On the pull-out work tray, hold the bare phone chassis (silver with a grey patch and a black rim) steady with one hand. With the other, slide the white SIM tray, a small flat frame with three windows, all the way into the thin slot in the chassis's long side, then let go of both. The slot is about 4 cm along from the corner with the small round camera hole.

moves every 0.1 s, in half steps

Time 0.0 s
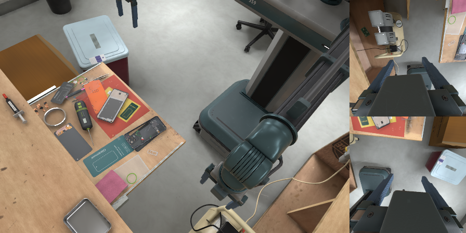C560 R466663456500600500430500571080e491600458 L540663286500600500431500572080e559600303

R502496501 L502496501500500500497
R502496492497498503500 L496496507497504503500
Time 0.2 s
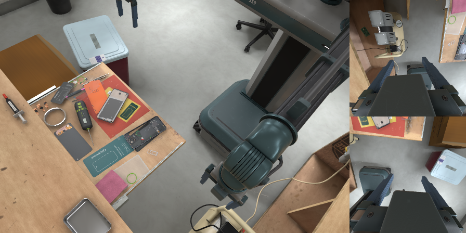C560 R466663456500600500430500571080e491600458 L540663286500600500431500572080e559600303

R499496481492496506500 L488496515494510509492
R497494470489494511500 L481494526491516512500
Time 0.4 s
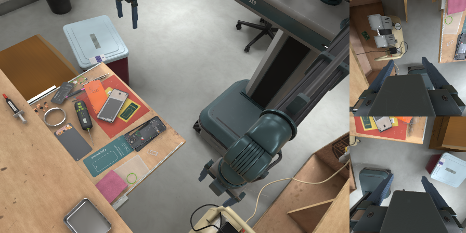C560 R466663453497600496429500570080e492600458 L538663288496600497435500576072e560600306

R496492460486490515500 L473492532486522515487
R496490453483490516500 L469490537485524519500
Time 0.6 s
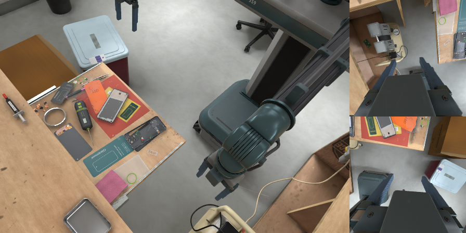C560 R465662448492599490426500567080e495600457 L534662292490599492442500581066e560600311

R494488453481490518500 L469488539486524521495
R495484455481490516500 L469486537488524522500
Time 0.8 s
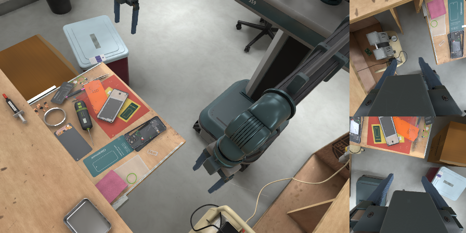C560 R464661443486597483423500564080e498600457 L531661296481598489449500586061e562600318

R495482455479490515500 L469482537488524522495
R494480453479488515500 L469480537488524522500
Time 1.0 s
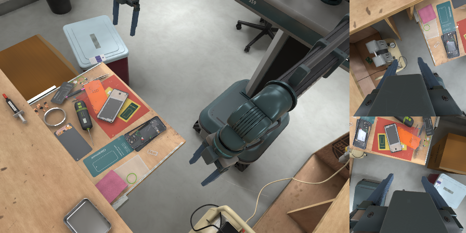C560 R463660438481595475421500561080e500600457 L527660301472595487457500590056e565600323

R496478453479488515500 L469478537490524522495
R496476453479490515500 L467476537492526523500
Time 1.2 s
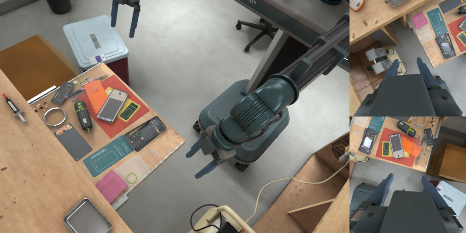C560 R463658432477592467418500557080e502600457 L524658305463592486466500594051e567600328

R496474453480490513500 L467474537493526525494
R496472453480490513500 L469472537493524525500
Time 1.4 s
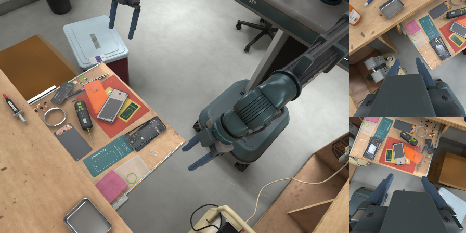C560 R462655427474588460416500554080e503600456 L520655309453588488475500597045e569600330

R495470455480490513500 L469470537494524523495
R495468455478490513500 L469468537496524524500
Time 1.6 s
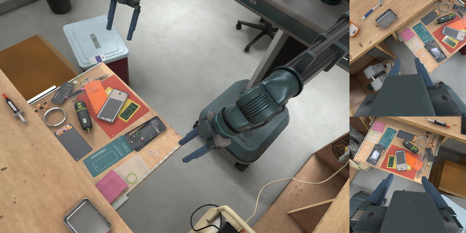C560 R461652422472583452414500551080e504600456 L516652313445583491485500599040e571600333

R496464453478490513500 L470466535498524524495
R496464453478488513500 L470464535500524525500
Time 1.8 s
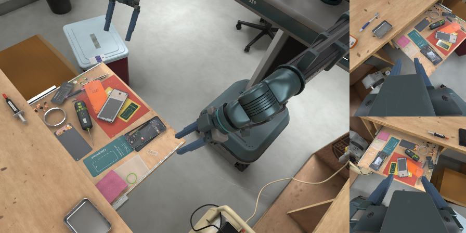C560 R460649417470577444412500547080e504600456 L512649317437578496494500600035e572600334

R495462455479488511500 L469462537500524525495
R493460455477490510500 L469460537500524525500
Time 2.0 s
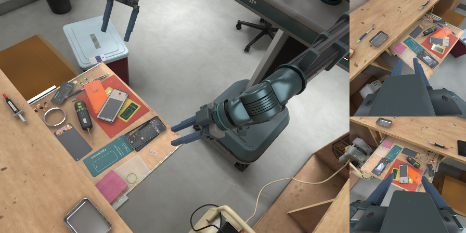C560 R459645412470572437410500543080e504600455 L509645321430572502503500600030e573600335

R495456455477490510500 L467456537502526525495
R496456453477490510500 L469456537504526526500
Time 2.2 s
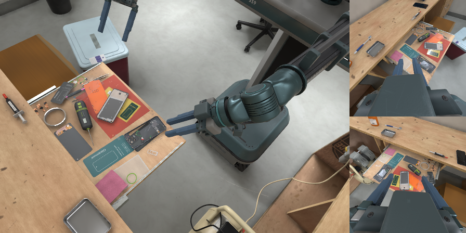C560 R459641407470565430408500540080e503600455 L505641325424565510513500599025e573600334

R496454453477490510500 L469454537504524524497
R496458460479490509500 L473458532505522522500
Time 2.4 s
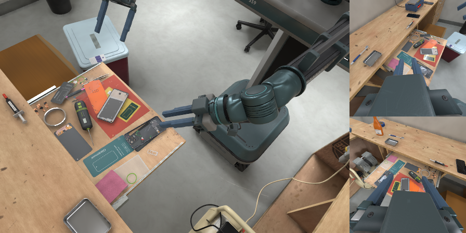C560 R458636402470557424407500537080e502600454 L502636329420558517521500598022e573600334

R497468470484492506500 L481466526504516516500
R500478484491496504500 L490478516503510511500
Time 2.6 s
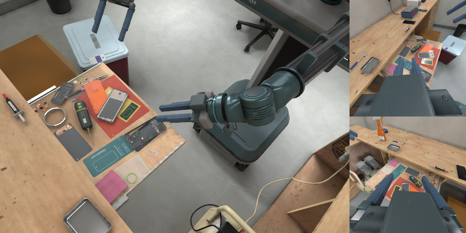C560 R457634399471553420406500534080e501600453 L500634331418553522526500596022e571600333

R502488494
R502494499
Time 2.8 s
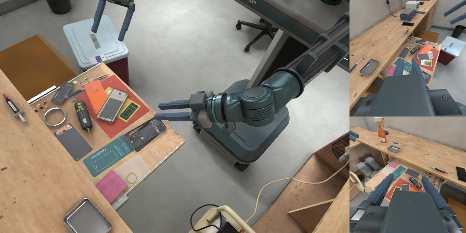C560 R457633398471552420406500534080e501600453 L499633332418552524527500596022e571600332

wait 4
R504496501
hold
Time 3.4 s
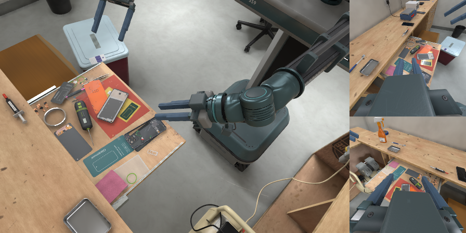C560 R458633398471552420406500534080e501600453 L499633332418552524527500596022e571600332

R504496501
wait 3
R502500501 L502502501
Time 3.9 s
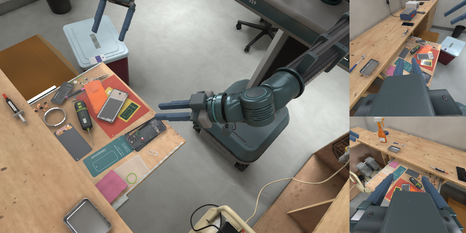C560 R458633398471552420406500534080e501600453 L499633332418552524527500596022e571600332

R502510501e499514502 L502510501e500514500
R502518501e499522502 L502520501e500522500
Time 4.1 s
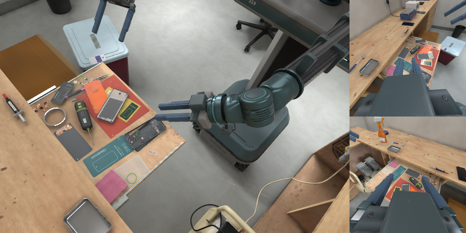C560 R458634398471552420406500534080e501601453 L499634332418552524527500596022e571601332

R502526501e500530500 L502528501e500530500
R502534501e500538500 L502536501e498538499
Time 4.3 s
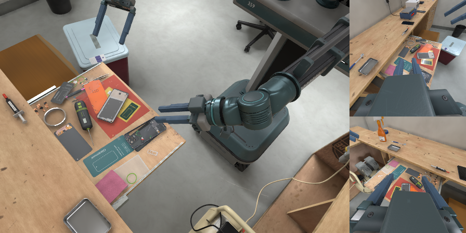C560 R458638398471552420406500534080e501605453 L499638332418552523527500596022e571605332

R502542501e498542499 L502542501e498542501
R502550501e499544498 L502550501e496544501
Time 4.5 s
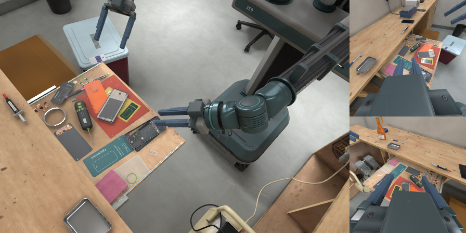C560 R458642398471552420406500534080e501609453 L499642332418552523527500596022e571609332

R504552501e497544497 L502554501e496544501
R504550501e499544498 L502550501e496544501
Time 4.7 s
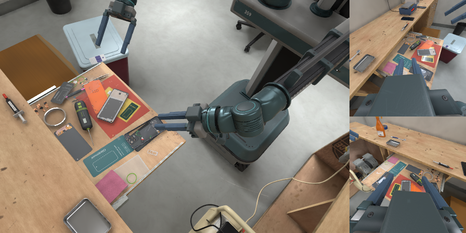C560 R458648398471553421406500534080e501614452 L499648332419554523527500596022e571614332

R502544501e498544499 L502546501e500544500
R502544501e498542499 L504546501501500504500e500542500
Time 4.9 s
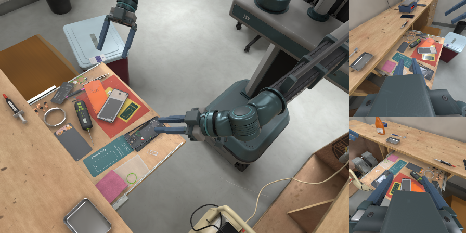C560 R458653398471554421406500534080e501619452 L499653332419554523527500596022e571619332

R502546501e498544499 L504546501e500544500
R502544501e498542499 L502546501e498542499
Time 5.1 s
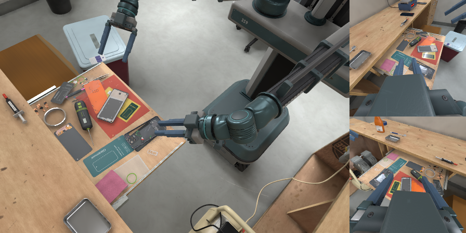C560 R458658398471554421406500534080e501624452 L499658332419554523528500596022e571624332

R502544501e498544499 L502546501e498544499
R502544501e498544499 L502544501e498544499
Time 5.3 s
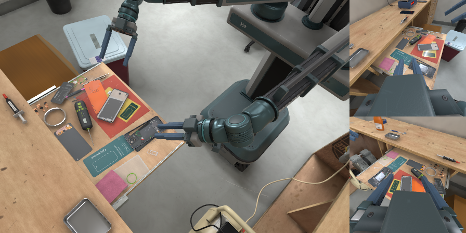C560 R458663398471554421406500534080e501629452 L499663332419554523527500596022e571629332

R502544501e498544499 L502544501e498544499
R502544501e498542499 L502546501e498542499
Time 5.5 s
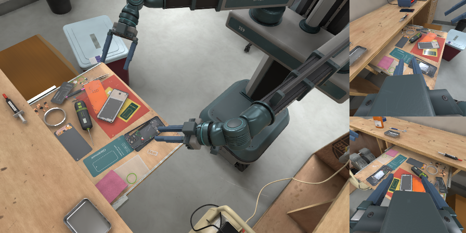C560 R458668398471553421406500534080e501634452 L499668332419553523527500596022e571634332

R502544501e498544499 L502546501e498544499
R502548501e498544499 L502548501e498544499
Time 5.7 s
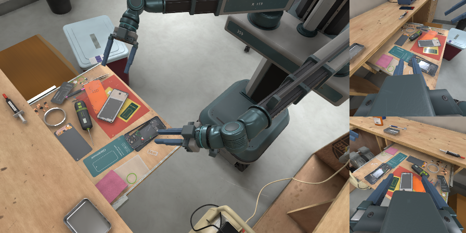C560 R458673398471553421406500534080e501639452 L499673332419554523527500596022e571639332

R502546501e498544499 L502548501e498544499
R502544501e500544500 L502544501e498544499
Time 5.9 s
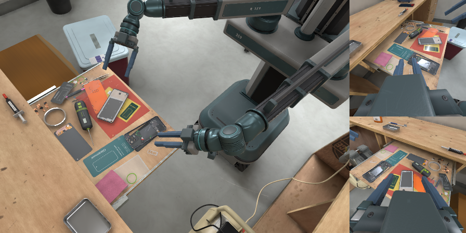C560 R458678398471554421406500534080e501644452 L499678332419554523527500596022e571644332

R502546501e500544500 L502546501e500544500
R502546501e498544499 L502546501e498544499
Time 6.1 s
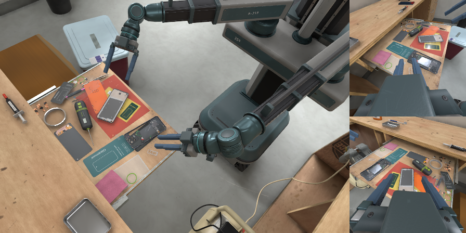C560 R458683398471554421406500534080e501649452 L499683332419554523527500596022e571649332

R502544501e498544499 L502546501e498544499
R502544501e500542500 L502546501e498542499
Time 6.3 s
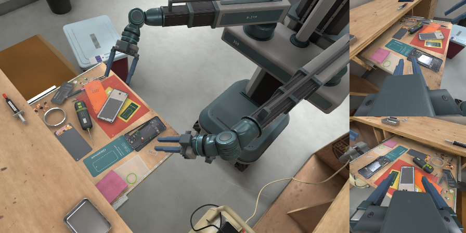C560 R458688398471554421406500534080e501654452 L499688332419554523527500596022e571654332

R502544501e500542500 L502544501e500542500
R502544501e498542499 L502544501e498542499
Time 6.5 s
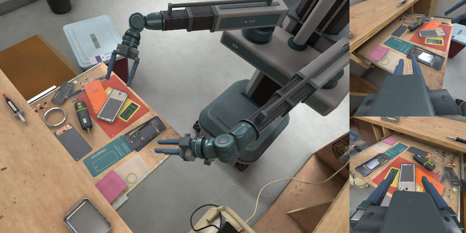C560 R458693398471554421406500534080e501659452 L499693332419554523527500596022e571659332

R502542501e500544500 L502544499e500544500
R502536501e499544502 L502538501e502544499
